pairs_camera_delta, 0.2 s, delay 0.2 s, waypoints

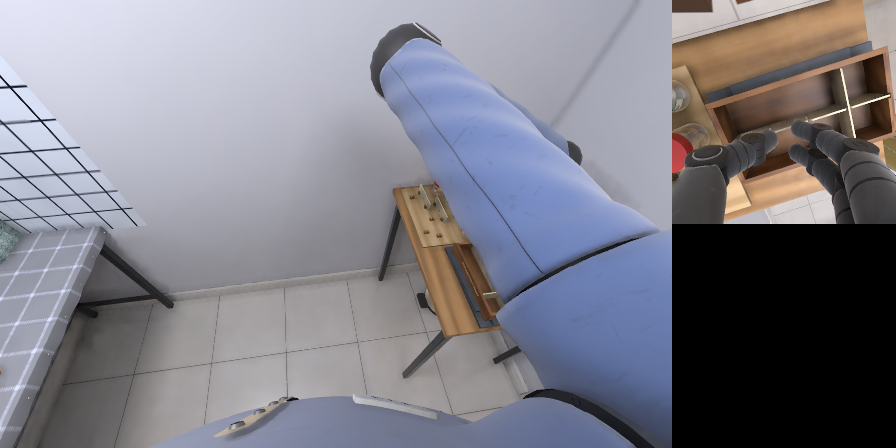R 494 100 897, 0 67 75, -23 73 -65, 13, tips 0 -18 176, 15 17 178, -15 17 178. Base. Camera 875, 0 -61 -79

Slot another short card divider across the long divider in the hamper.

position x=-15 y=-28 z=+21 rotation rx=+0.5 ry=+5.9 rz=+6.8 grip=+1 thumb thumb_x=+0 thumb_y=+0 thumb_z=+0 index index_x=+0 index_y=+0 index_z=-1 middle middle_x=+0 middle_y=+0 middle_z=+0 | base forward=+0 left=+1 turn_left=+0.0
